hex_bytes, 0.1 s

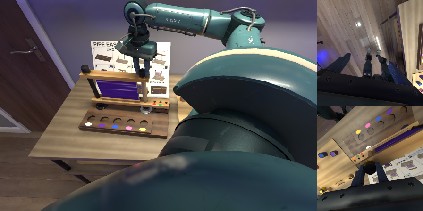R -64 331 476, 0 100 0, -92 0 38, 31. L -388 256 -33, 0 100 0, 56 0 83, 110. Base. Head -56 48. Camera 593, 0 74 67, 100 0 0

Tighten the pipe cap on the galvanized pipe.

800800800800800800983800800800800800800000800800800800800
